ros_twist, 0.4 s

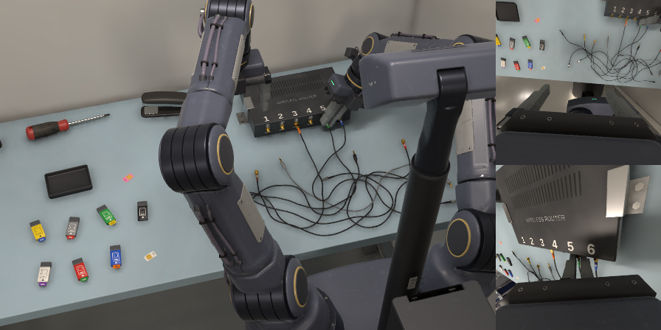R 604 -91 35, 0 50 -87, 0 -87 -50, 7. L 392 183 347, 0 0 -100, 0 -100 0, 110. Camera -686 410 1446, 64 -15 -75, -24 -97 -1

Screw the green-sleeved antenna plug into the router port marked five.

right_twist: {linear: {x: -0.001, y: 0.002, z: 0.000}, angular: {x: -0.26, y: 0.01, z: 0.00}}
right_gripper: {position: 0.022}
left_twist: {linear: {x: 0.000, y: -0.002, z: 0.000}, angular: {x: 0.00, y: 0.00, z: 0.00}}
left_gripper: {position: 0.110}
